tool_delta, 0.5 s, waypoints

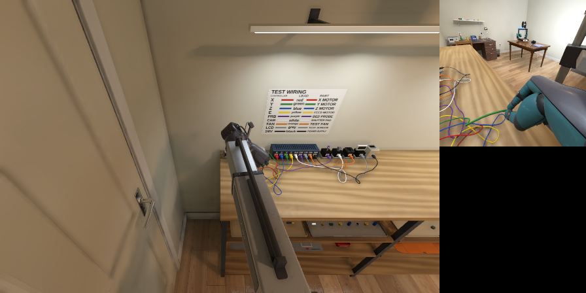R 218 635 665, 46 82 35, 60 0 -80, 0, tips 15 39 122, 17 52 120, 7 32 70, -8 28 64, -17 31 56. Base. Camera 1704, 0 64 77, 100 0 0

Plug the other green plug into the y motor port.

R505540539490492516500t506535479i507468480m500500500r500500499l501500502 B500500500
